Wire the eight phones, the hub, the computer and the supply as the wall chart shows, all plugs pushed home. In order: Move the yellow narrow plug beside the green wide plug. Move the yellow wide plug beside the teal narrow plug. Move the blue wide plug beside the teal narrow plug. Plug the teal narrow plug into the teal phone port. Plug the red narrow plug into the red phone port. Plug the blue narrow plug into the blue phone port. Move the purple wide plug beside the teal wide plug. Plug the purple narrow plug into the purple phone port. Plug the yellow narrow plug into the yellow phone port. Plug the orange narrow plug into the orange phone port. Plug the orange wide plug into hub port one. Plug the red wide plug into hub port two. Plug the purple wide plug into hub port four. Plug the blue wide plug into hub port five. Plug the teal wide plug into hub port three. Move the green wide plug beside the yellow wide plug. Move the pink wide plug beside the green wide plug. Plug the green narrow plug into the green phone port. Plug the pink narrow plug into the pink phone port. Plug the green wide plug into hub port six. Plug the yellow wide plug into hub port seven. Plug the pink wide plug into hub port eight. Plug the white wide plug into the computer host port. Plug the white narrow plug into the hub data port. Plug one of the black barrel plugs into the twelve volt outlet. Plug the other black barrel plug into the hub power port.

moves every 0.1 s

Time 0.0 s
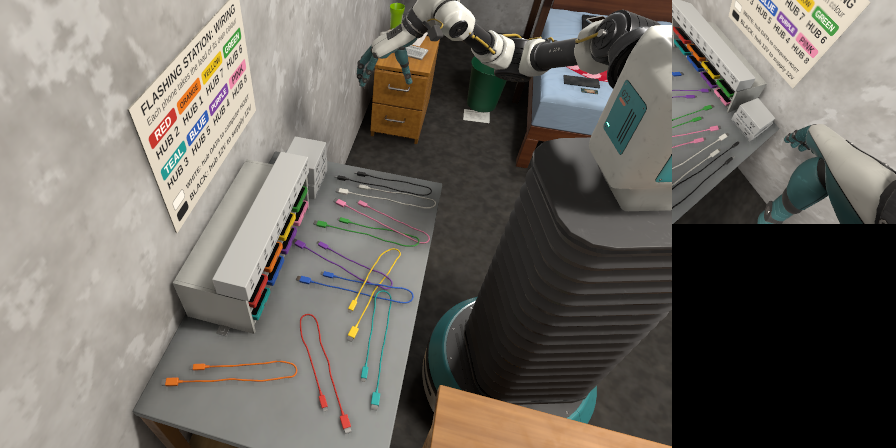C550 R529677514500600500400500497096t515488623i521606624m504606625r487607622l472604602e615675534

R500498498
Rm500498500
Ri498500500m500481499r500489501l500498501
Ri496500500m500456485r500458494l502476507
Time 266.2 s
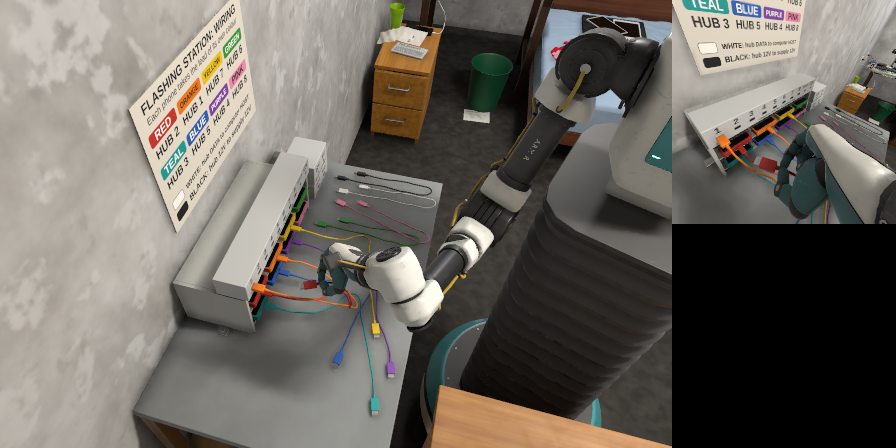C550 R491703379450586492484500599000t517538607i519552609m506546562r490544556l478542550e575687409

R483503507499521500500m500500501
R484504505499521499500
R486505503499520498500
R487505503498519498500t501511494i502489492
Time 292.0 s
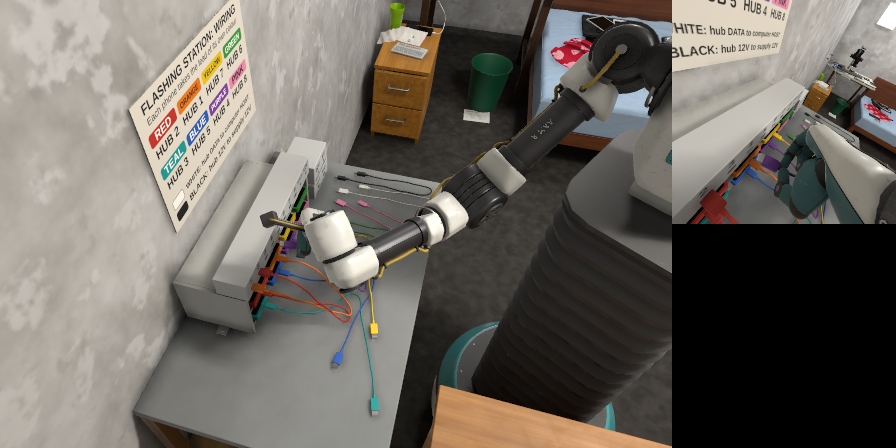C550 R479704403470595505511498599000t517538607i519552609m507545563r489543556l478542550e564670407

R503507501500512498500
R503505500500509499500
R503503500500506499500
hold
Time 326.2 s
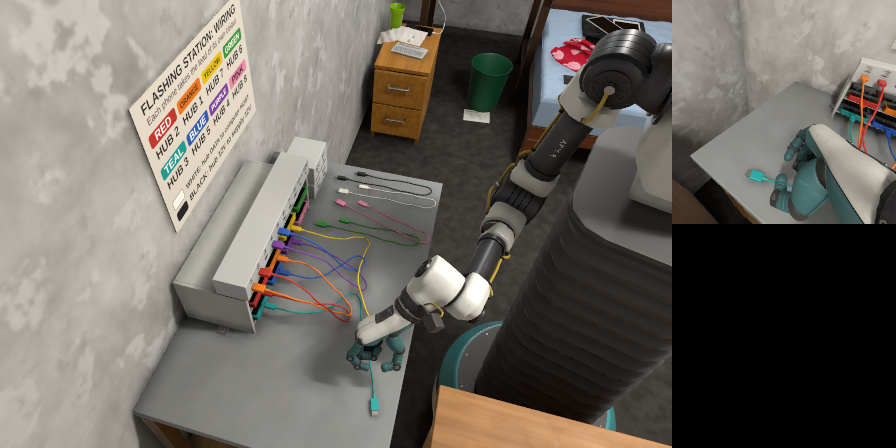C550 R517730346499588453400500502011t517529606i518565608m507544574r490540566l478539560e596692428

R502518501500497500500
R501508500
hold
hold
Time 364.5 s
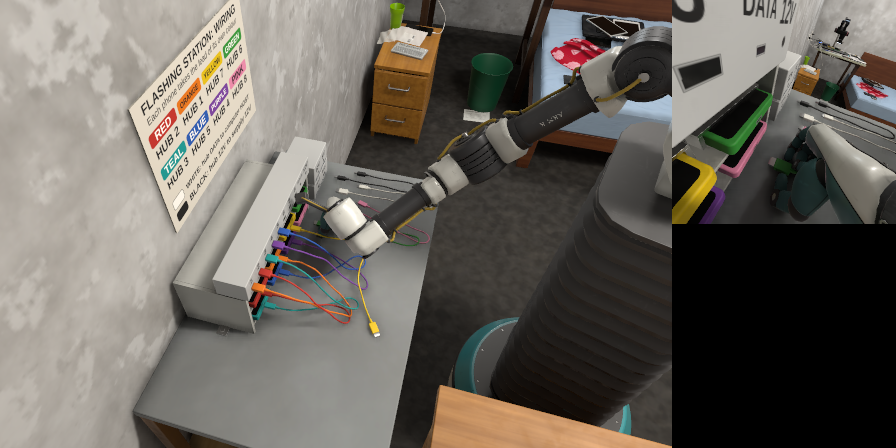C550 R489745451465593509527500596011t518529606i517565608m507544574r490540566l479540559e573673440

R502500500500501497500
R503500500500501498500
hold
R502500499500500499500
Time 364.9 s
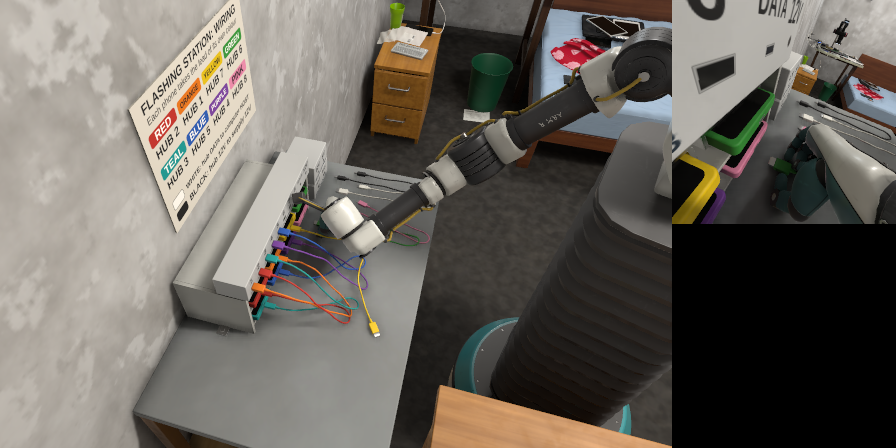C550 R489745451468594509528500596011t518529606i517565608m507544574r490540566l479540559e572673439

hold
hold
R504500500t500505500i501495500
R505500500
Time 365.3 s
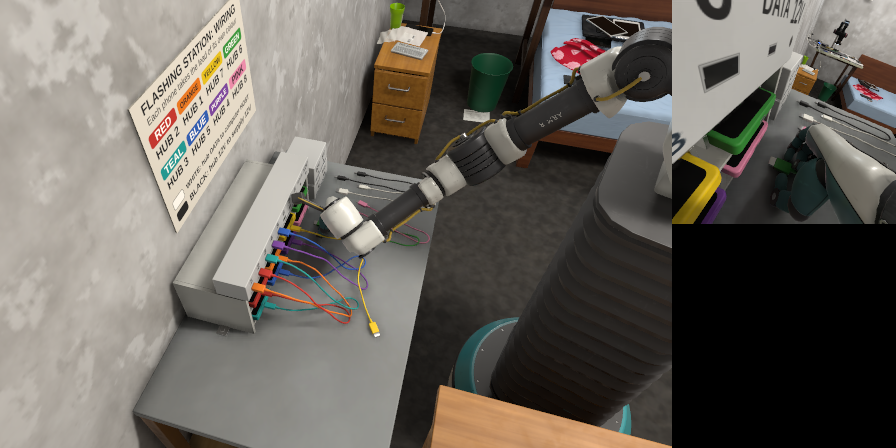C550 R489745451468594509528500596009t518530606i518564608m507544574r490540566l479540559e572673439

Ri501495500
Rt499500500i499500500
Rt500504497i501494496m500500499r500500499l500500499
Rt501512493i503487492m500500497r500500497l500500497
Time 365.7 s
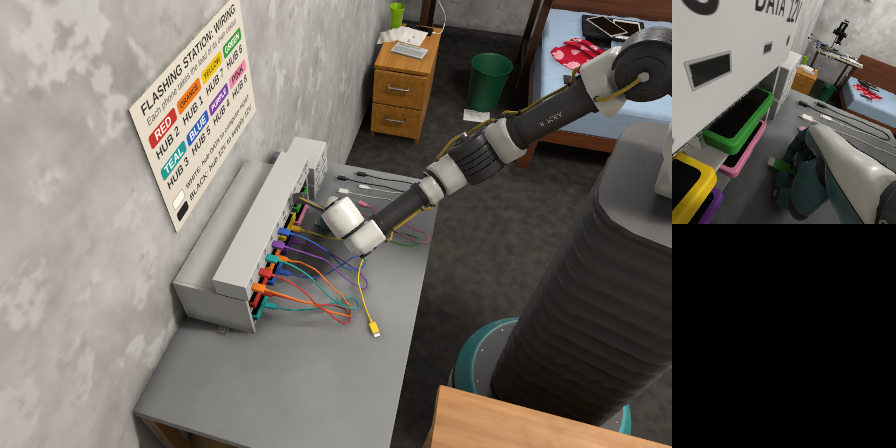C550 R489745452468594509528500596005t518532606i518561608m507544574r490540566l479540559e573673439

Rt502517491i504483490
Rm500500497r500500497l501501498
Ri502483491m500500497r500500497l501501498
Rt501518490i504482490m500500497l501501498
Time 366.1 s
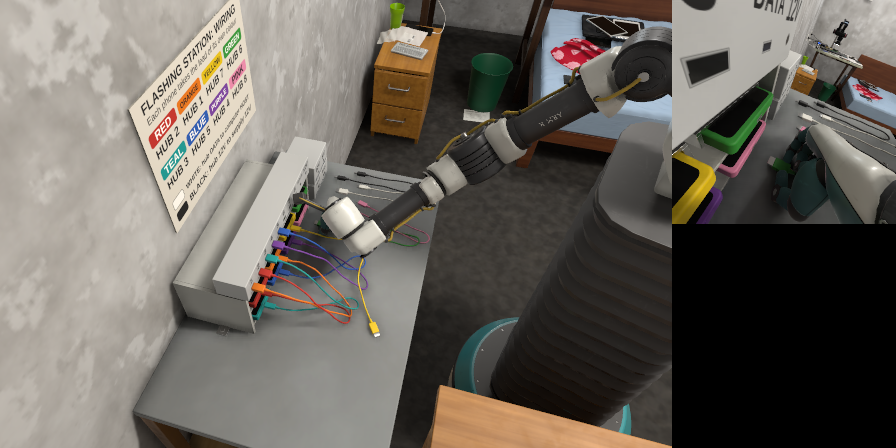C550 R490745452468594509528500596004t519533606i518560607m507544570r490540562l479540556e573673439

Ri504482489m500500497r500500497l500500498
Rt501519489m500500497l500500498
Rm500500497r500501497l500500498
R502495499
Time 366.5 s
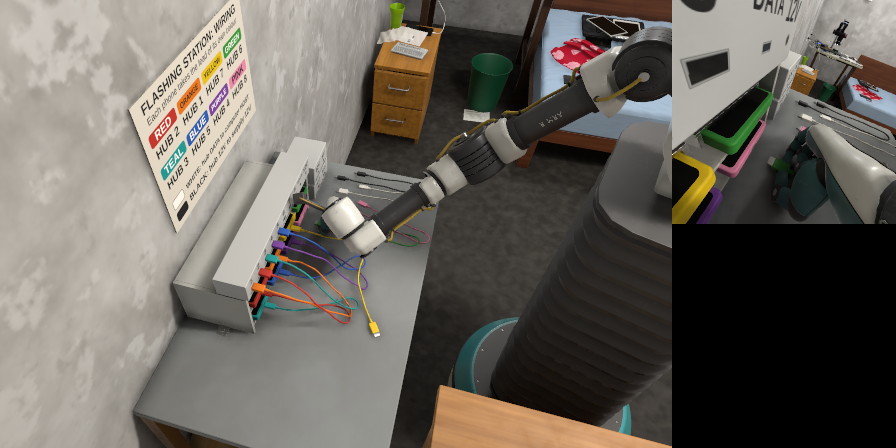C550 R490745452468594510528500596004t519533606i518560608m507544565r490540559l478541553e573673439

R503489499499499500500m500501498r500501498l500501498
R508480496500496500500t501517490i504483490m500501498r500501498
R514473493500493500500t500513493i503487493m500501498r500501498l500501498
R518470490500491500500t500509495i502490495m500501498
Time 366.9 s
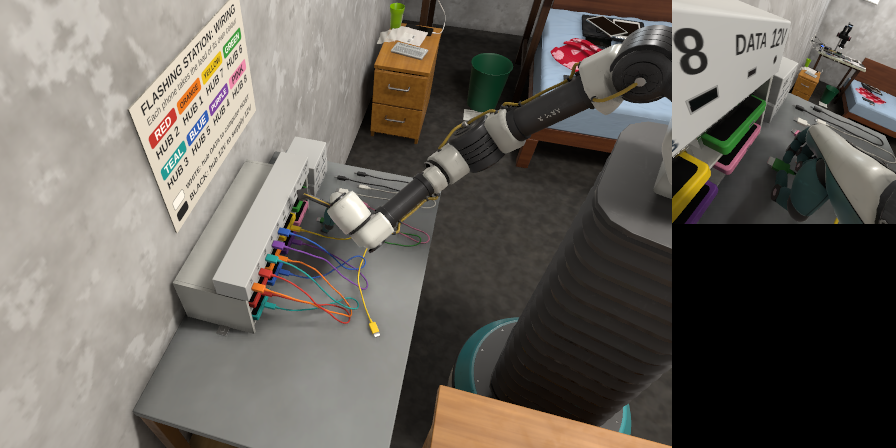C550 R492740450468594508524500597004t519533606i518560608m507545563r490542556l478542551e575671450

R519468489500490500500t500511494i502489493m500500499r500501499
R519468488500490500500t501513493i501487492r500502500
R517469489500491500500t502515492i502485491
R514475491500492499500t501516491i499484489
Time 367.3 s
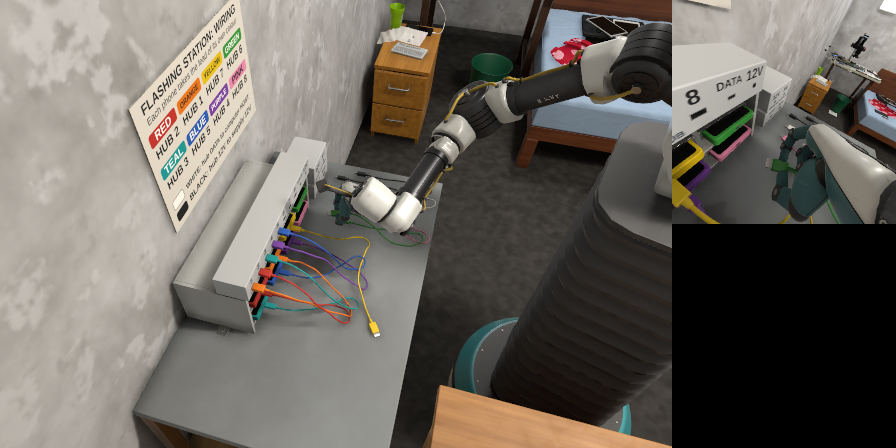C550 R499727446466594504510500599004t518533606i524559608m507545562r490543555l478542550e575661467

R510482493500494499500t502518489i499482487m500500501
R506490496i504482488l500500501
Rt503517490i503483489
Rt502513493i502487492m500500499r499500499l501500500
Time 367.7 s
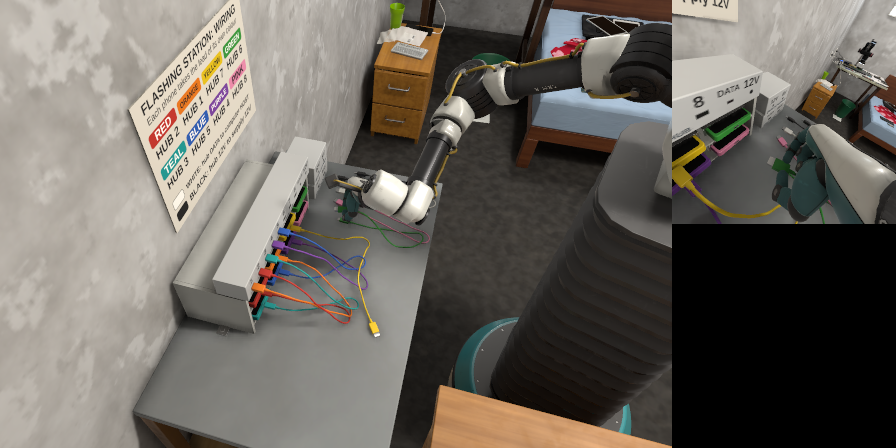C550 R503721443467594501503500600004t518533606i518560608m507545563r490544556l478542551e573654472

R500498499t501508496i502491495l500500499
hold
hold
Rm500500501l501500501
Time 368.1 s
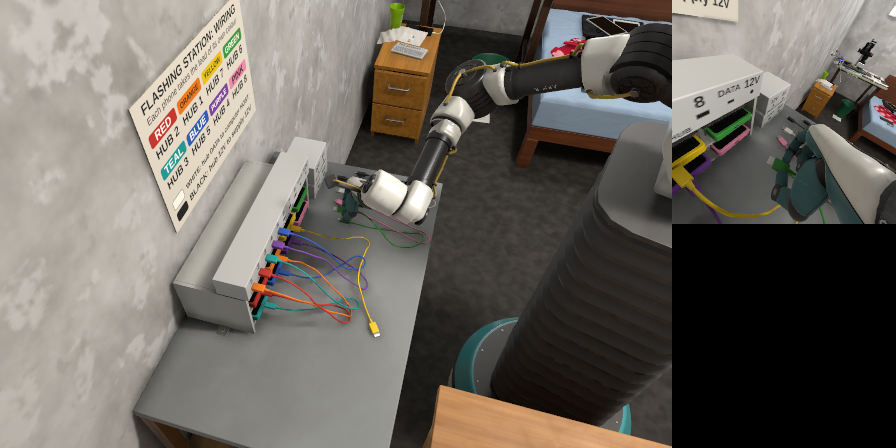C550 R503721443467594501503500600004t519533606i519559608m507545562r489544555l477542550e573654472

hold
hold
R502498498500499500500
R505495492500495500500
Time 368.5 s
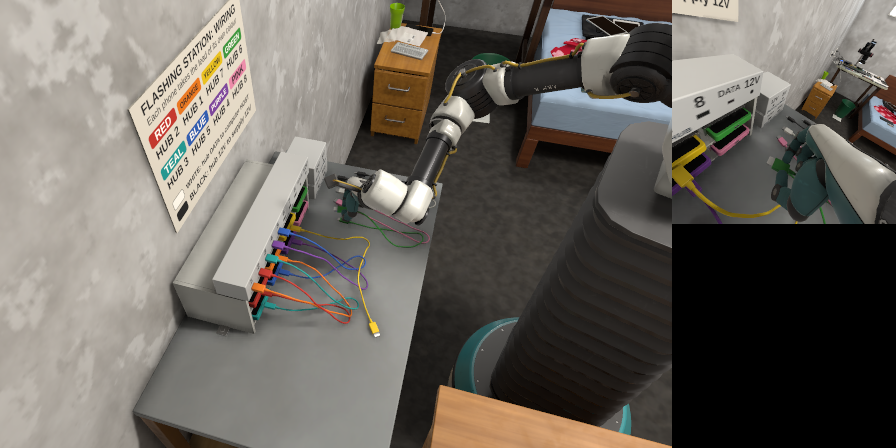C550 R503721443467594501503500600004t519533606i519559608m507545563r489544555l478542551e573654472

R509492486500490500500
R514489479500485500500
R518487475500481500500
R519486473500479500500
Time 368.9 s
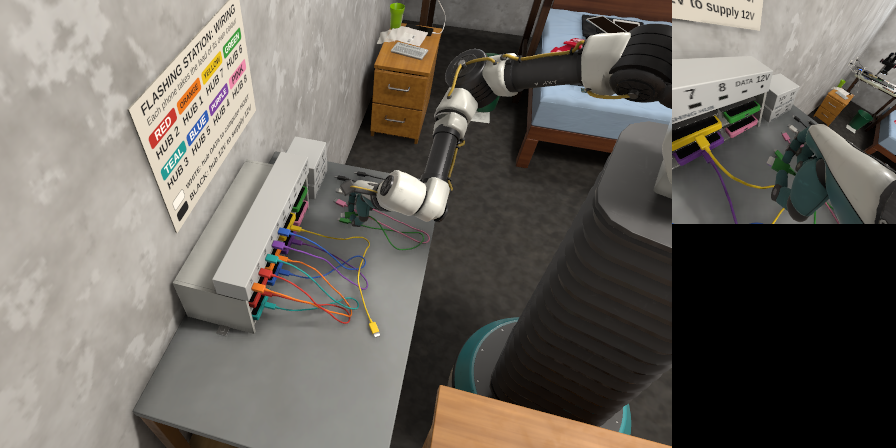C550 R507718437467594496486500599004t519533606i519559608m507545563r489544555l478542551e572649476

R519487472500479500500t500509496r500500501
R518488471500479500500t500508496
R517491471500480500500
R517497471500480500500
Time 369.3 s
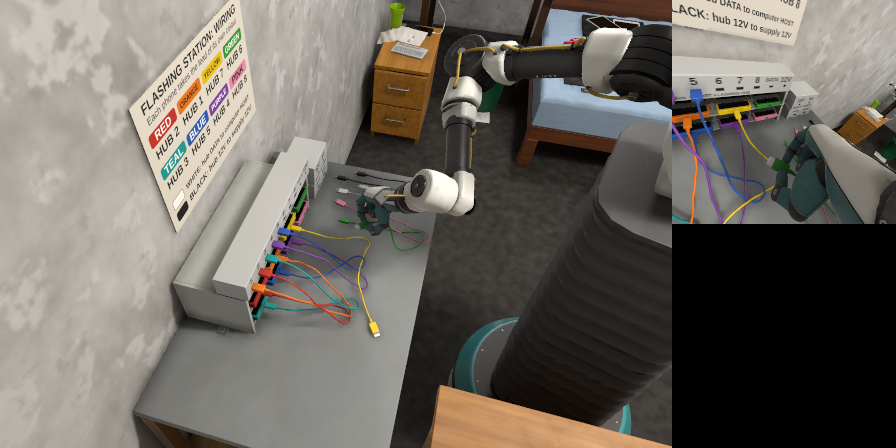C550 R516713423470594485454499589004t518533606i519559608m507545563r489544556l478542551e572645478

R517504470500479500500t500509495i501491494
R516510470500479500500
R516514470500479500500t501511494i503489493
R516516470500479500500t501513493i503487492
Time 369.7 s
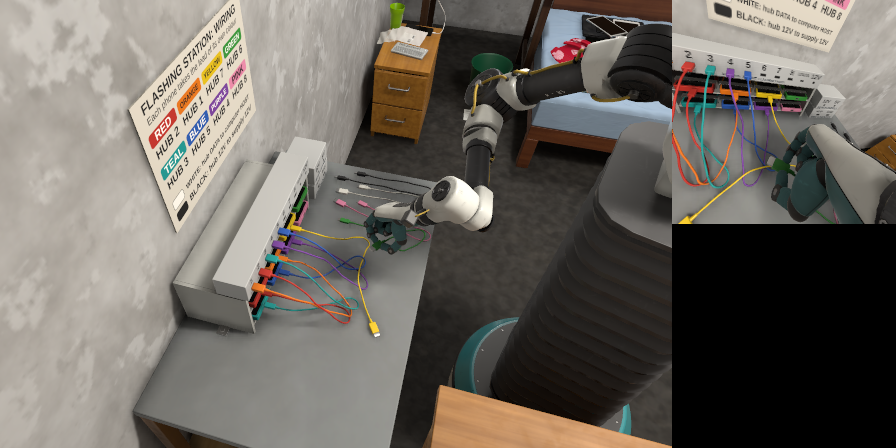C550 R523717411477595477429500571004t518533606i519560608m507545563r489544556l478542551e588665476

R515516470500479500500t501515492i503485491
R515516470499480500500t502516491i501483489
R515516469499480501500t502518490i502482488
R514518466497480502500
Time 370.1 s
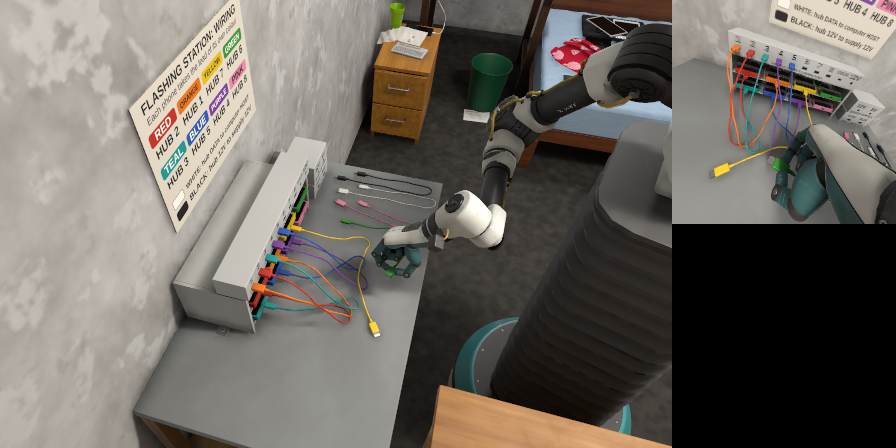C550 R529724399484595471412500547004t519533606i519559608m507545563r489544556l478542551e602677469

R512520463494481502500
R510522465492485502500
R506524470492489503500
R503526481495494502500
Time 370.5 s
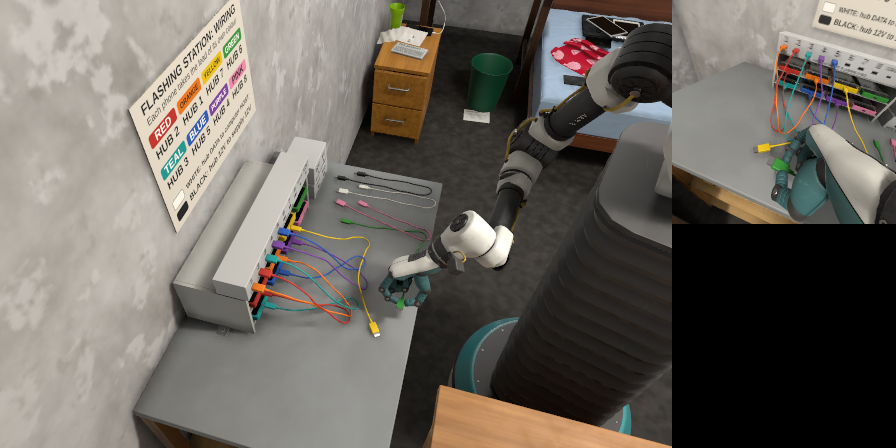C550 R533733384489591460403499526004t519533606i519559608m507545563r489544556l478542551e612685461

R501526492497498501500
R500522499
R500517500t501515492i502485491r500500499
R500508499t501510495i502489494m500500499l500500499
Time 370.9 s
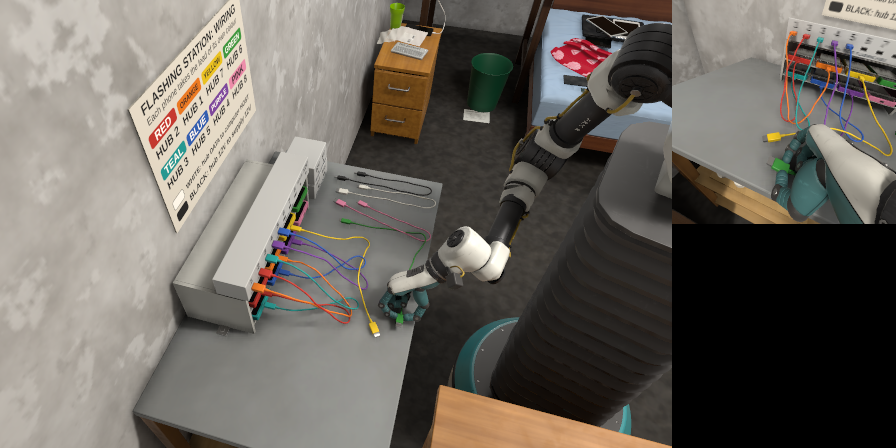C550 R533742382489590458403499524004t519533606i519560608m507545563r490544556l478542551e615687457

Rt501507496i500491495
R501499499
Rt501508496
hold
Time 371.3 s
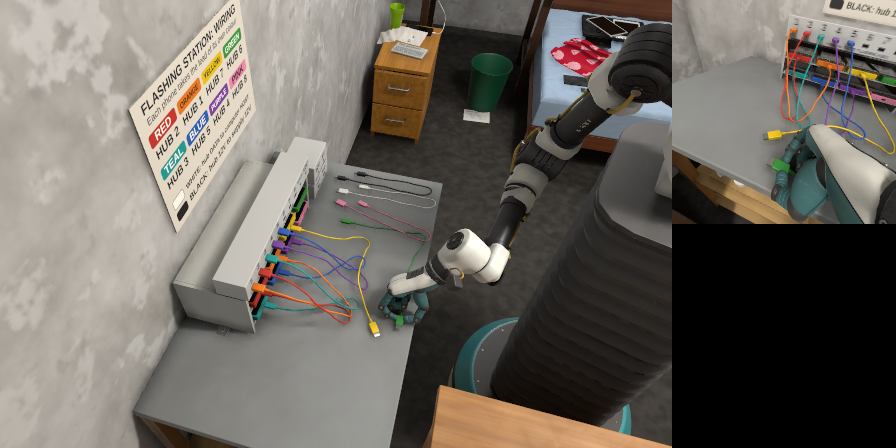C550 R533744382489590457403499524004t519533606i519559608m507545562r490543555l478542550e615687456

R500499500
hold
hold
hold
hold
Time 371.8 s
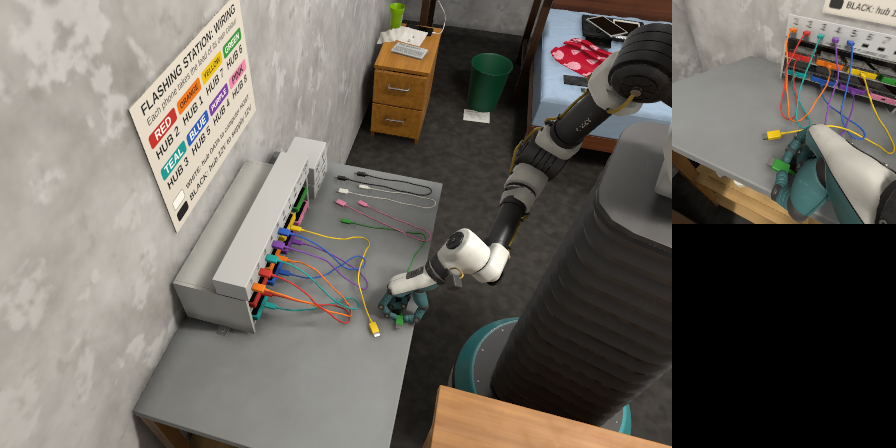C550 R533744382489590457403499524004t519533606i519559608m507545562r490543555l478542550e615687456

hold
R500498499t500505498i500495497
Rt500501500i500499500
R500497499t500498500i500502500
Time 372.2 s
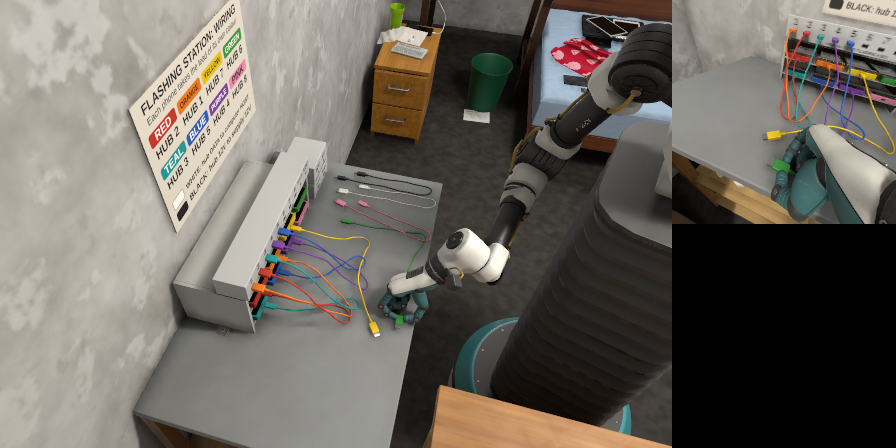C550 R533744382489590457403499524004t519533606i518560608m507545562r490543555l478542550e615687456

R501496499t500496500i500504500
R501492499t500496501
R501487499t500498500i500503500m500500501r500499501l500499501
R500476499t499499500m500499506r500498504l501498503
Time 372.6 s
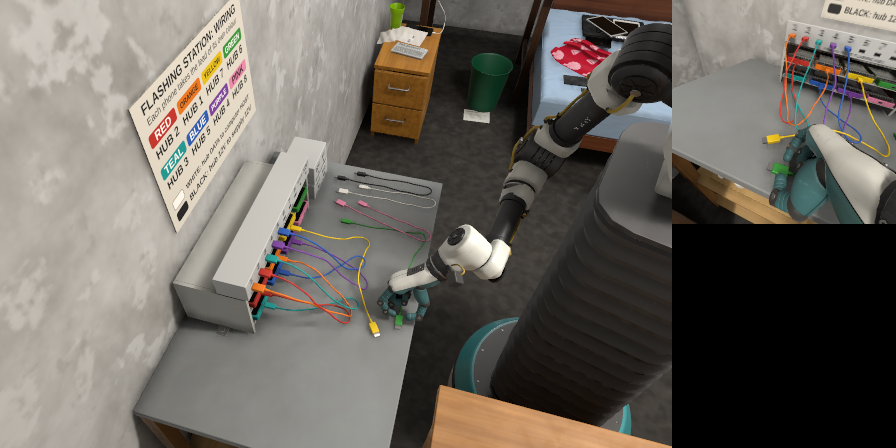C550 R533740382489590457403499524011t519529607i518564608m507545563r490543556l477541551e615687458

R500466499i499501500m500500507r501497505l501498505
R501456499500502500500t499500500m500500506r500499506l501499503
R501450499501503499500m499500506l501499505
R501447499501503500500m499499505r500500502
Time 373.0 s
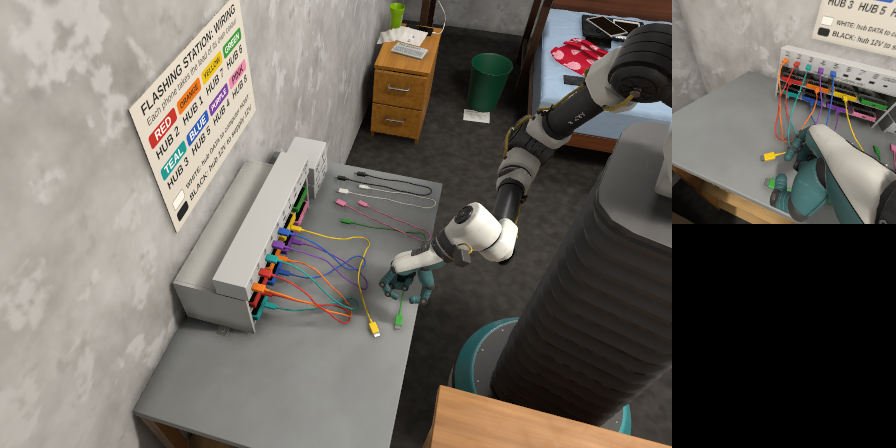C550 R533721382488590458404499527011t518529607i517565608m506544572r490541563l479539557e609683462

R499448499500504500500r500500502l500500504
R491453502500509500500r500500502l500500502
R480459504501514500500m500500501r500500502
R468473507501520499500r500500502
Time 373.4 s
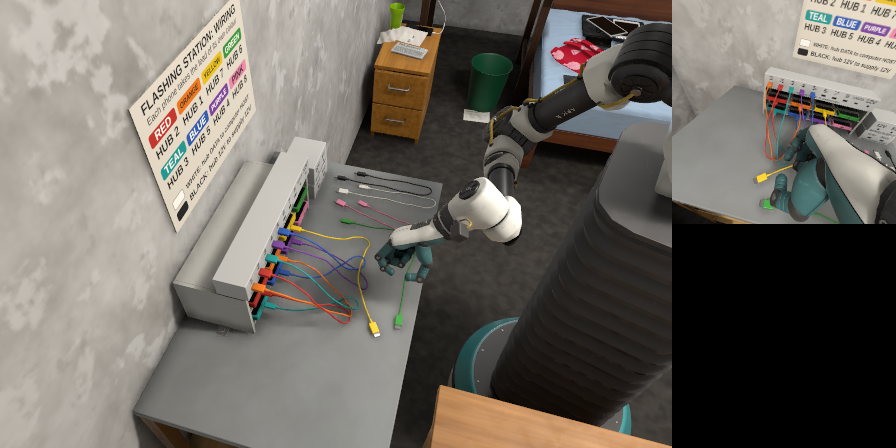C550 R527703384481590460409499541011t518529607i517565608m506543574r490541565l478539559e597678464

R459486510500524499500
R455496512501526500500
R454498513501527500500
R455498512501527500500
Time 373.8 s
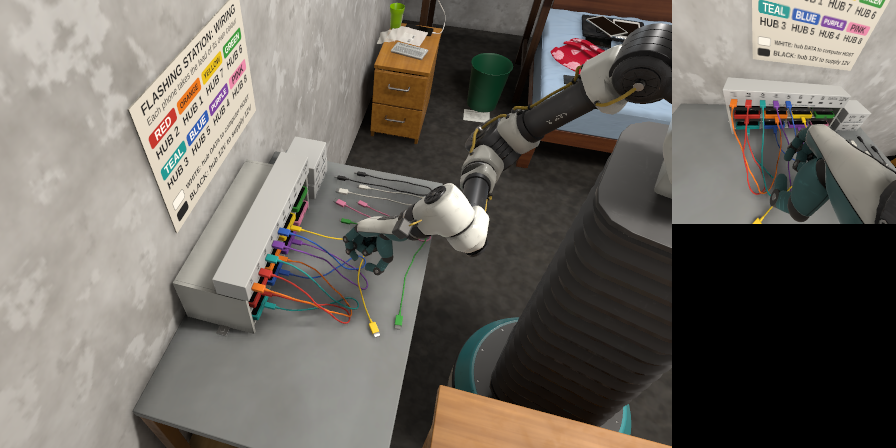C550 R510701389471590468427500569011t518529607i517565608m506543574r490541566l478539559e586678453

R456498512501526500500r500499500
R460499511501524500500
R465499509501521500500
R475499507500515501500
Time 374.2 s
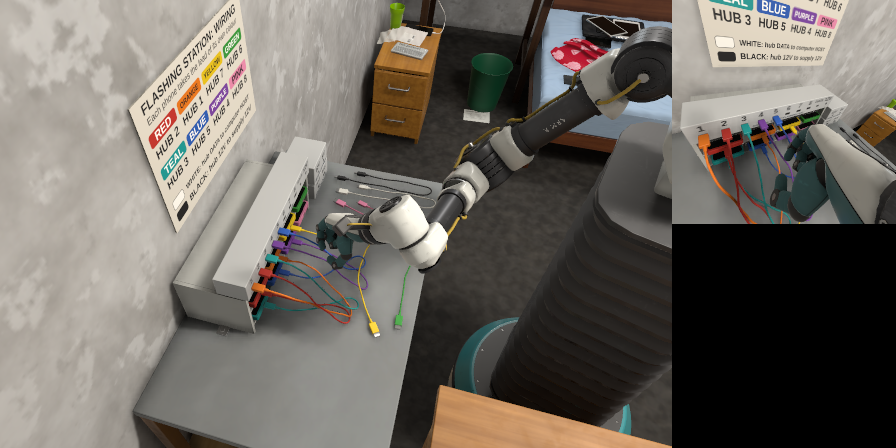C550 R493701395462591481455500589011t518529607i517565608m506543574r490540566l478539559e577677437

R484498505500510501500
R493498503
R498498501501502500500
hold
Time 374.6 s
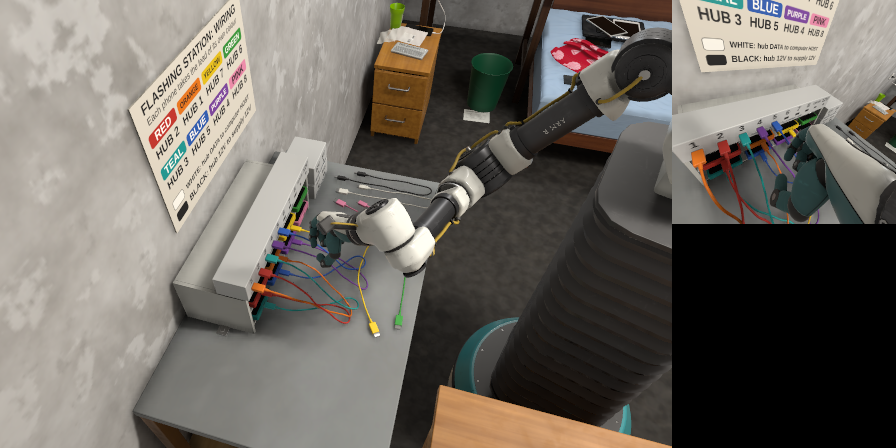C550 R488701396461591485464500593011t518529607i517565608m506543574r490540566l478539559e575676433

hold
B500500498
B500500488
B500500472
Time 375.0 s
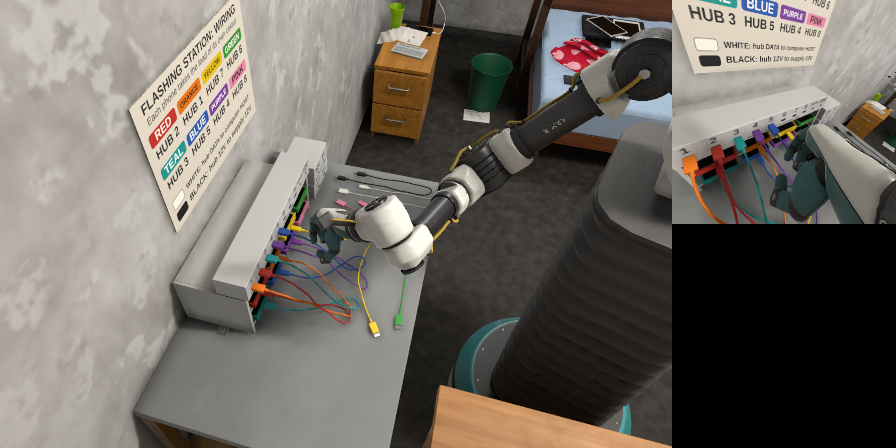C550 R488701401460591486466499594011t518529607i517565608m506543574r490540566l478539559e575676434

R502498500 B500500457
B500500449
B500500452
B500500466
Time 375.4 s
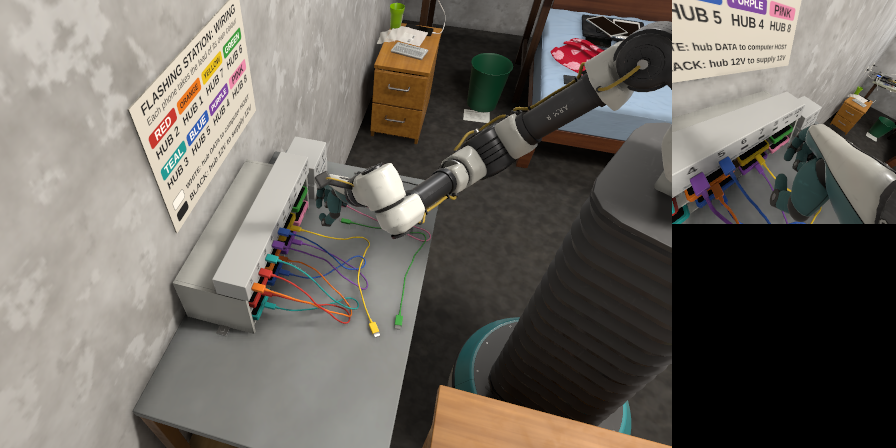C550 R489701426459591492480500598011t518529607i517565608m506543574r490540566l478539559e581676446

B500500484
hold
hold
R504501506500503500500 B500500500
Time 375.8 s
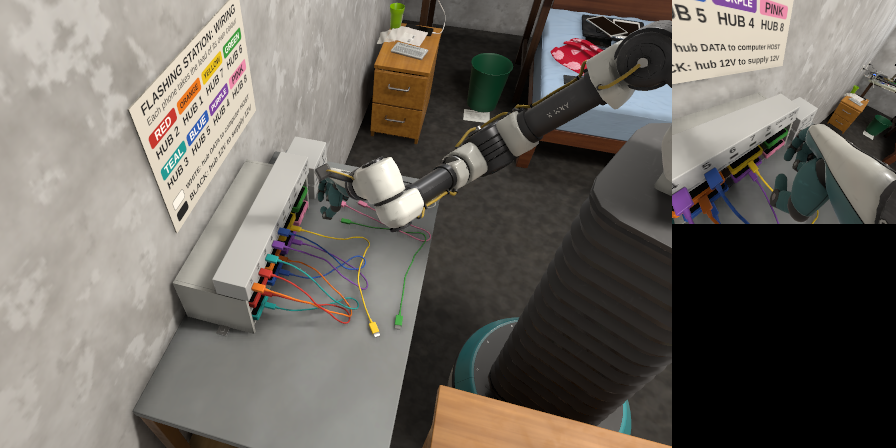C550 R490701429458591492481500598011t518529607i517565608m506543574r490540566l478539559e582676448

R508503514500507500500
R513505524500511500500
R517508531500515499500
R519510535500517499500
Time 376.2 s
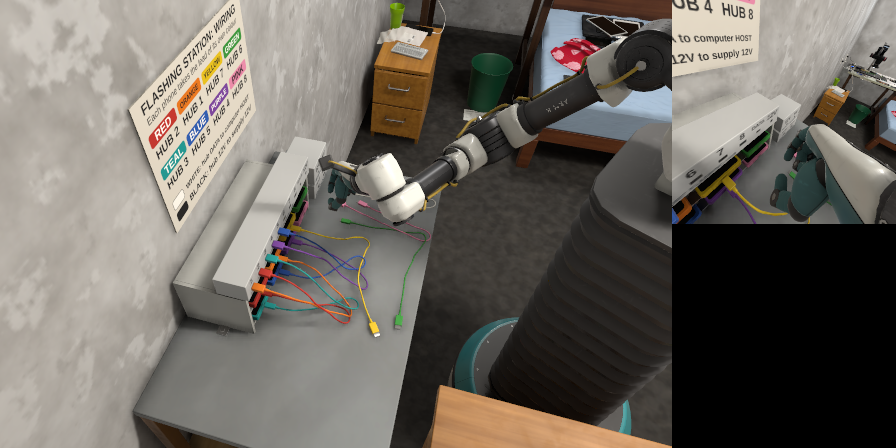C550 R494704438458591499496500600011t518529607i517565608m506543574r490540566l478539559e583675455

R519510536500518500500
R519510536500518500500
R518510535500518499500
R517514533500518499500
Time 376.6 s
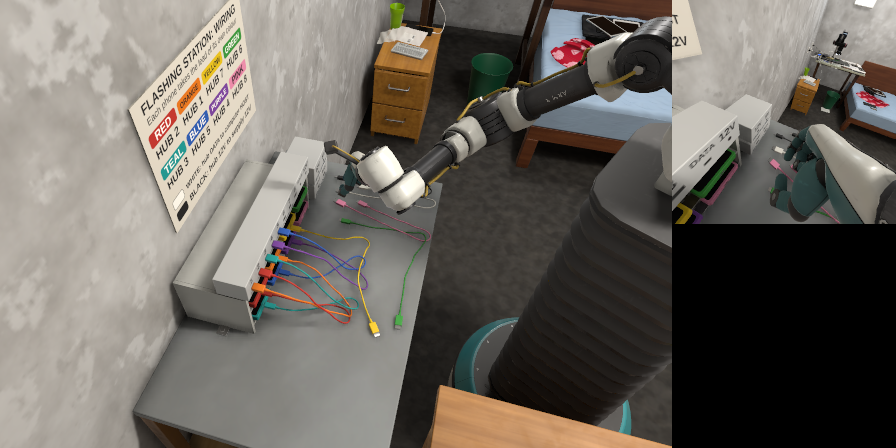C550 R503710456460591510525500597011t518529607i517565608m506543574r490540566l478539559e584670466

R515520529500517499500
R512530522500517499500
R508538515500516499500
R505539507500514499500
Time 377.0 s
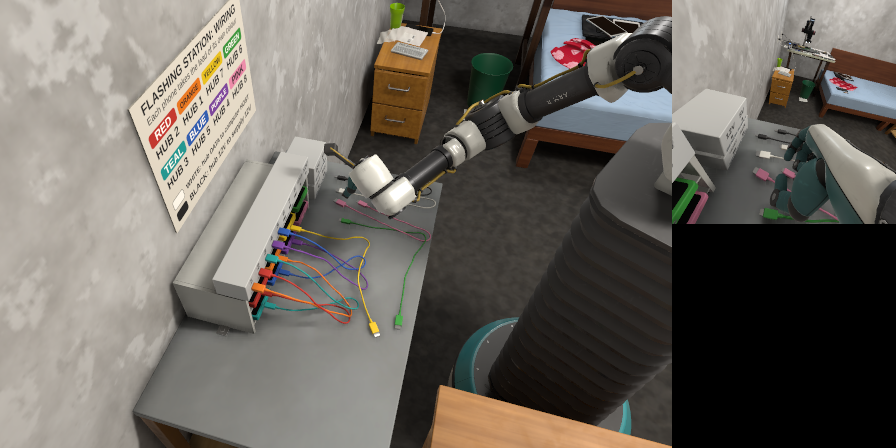C550 R507724465464592519548500588011t518529607i517565608m506543574r490540566l478539559e586672465

R503535502500511500500
R502526500500507500500
R501517500500505500500
R501507500
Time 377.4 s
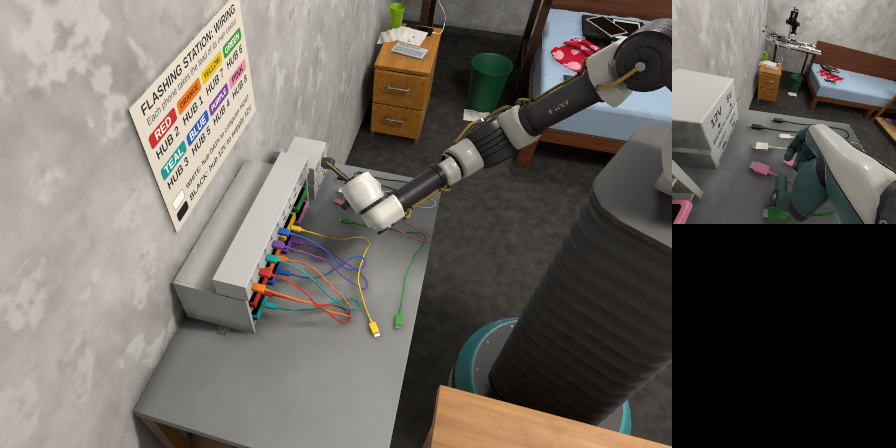C550 R507734466467592522556500583011t518529607i517565608m506543574r490540566l478539559e585676455

R501501500
hold
hold
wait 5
R496504504
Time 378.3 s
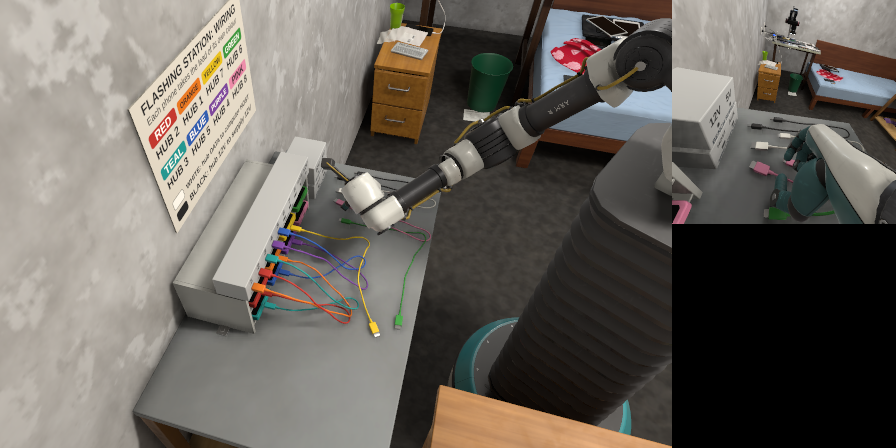C550 R507735466467592523556500583011t518529607i517565608m506543574r490540566l478539559e585676455

R491511507501499501500
R488516508
R489517508
R493514505
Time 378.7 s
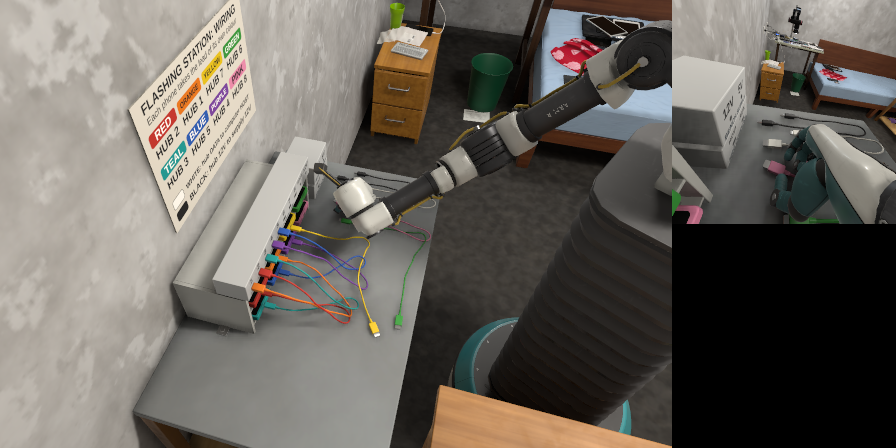C550 R503742469466591523556500583011t518529607i517565608m506543574r490540566l478539559e581675448

R497511502
R500505500
hold
hold
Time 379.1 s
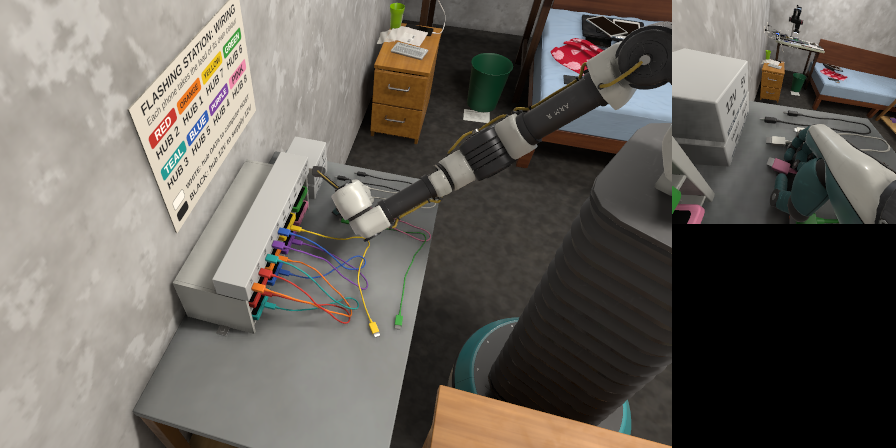C550 R502744470466591523556500583011t518529606i517565608m506543574r490540566l478539559e579675444

Rr500501500
hold
R501500500500499500500
R502500500499499499500r500500501
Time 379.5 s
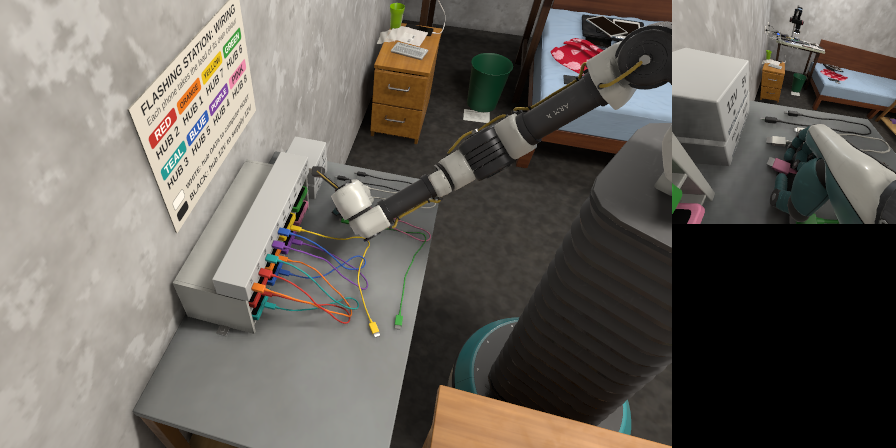C550 R502744470467592523555499583010t518529606i517565608m506543574r490540566l478539559e579675444

R502500500498500498500
R502500500498500498500
R502500500499500498500
R502500500499500498500
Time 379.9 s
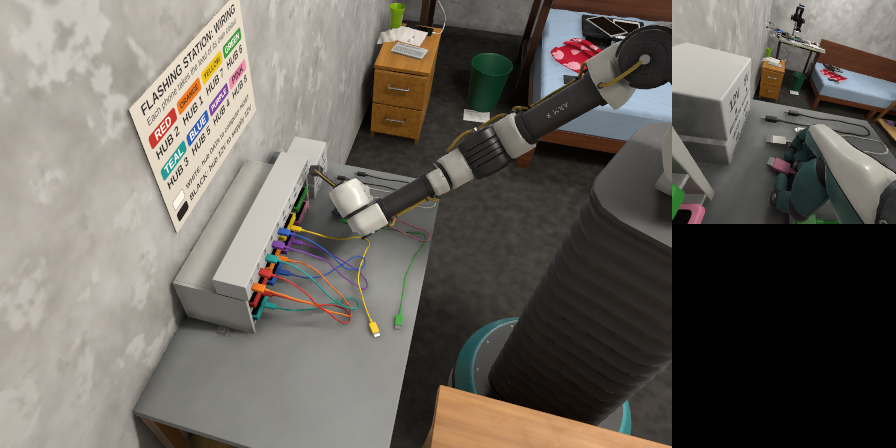C550 R502745470470593521555500583010t518529606i517565608m506543574r490540566l478539559e578674444

R502500500498500498500
R502500500498500497500
R502500499498500497500
hold
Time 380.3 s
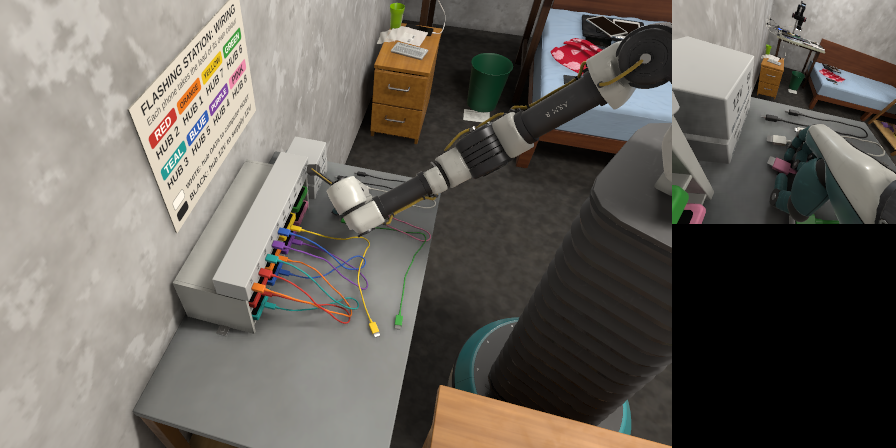C550 R502745470473595518555500584010t518529606i518565608m506543574r490540566l478539559e577673443

R502499500499500498500t499500501
R502499500499500497500
hold
hold
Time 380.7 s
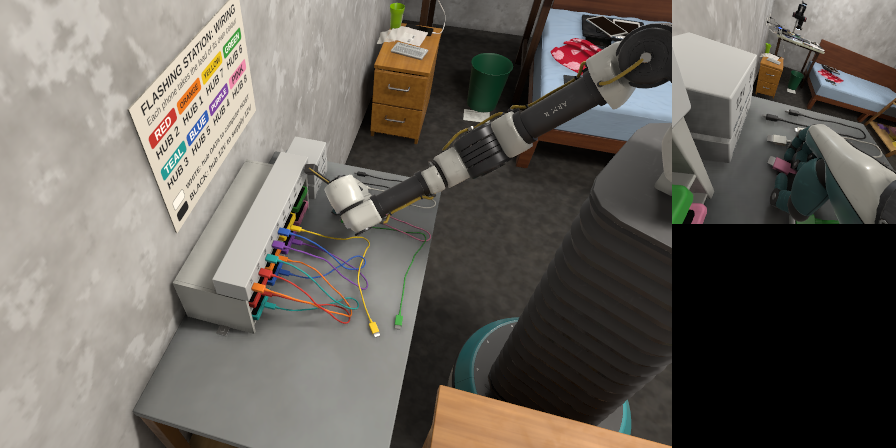C550 R502745470475595517555499584010t518529606i517565608m506543574r490540566l478539559e576672443

hold
R503500500t500504500i501495500
R504500499
Ri501495500
Ri500497500
Rt500505497i501493496m500500499r500500498l500500499
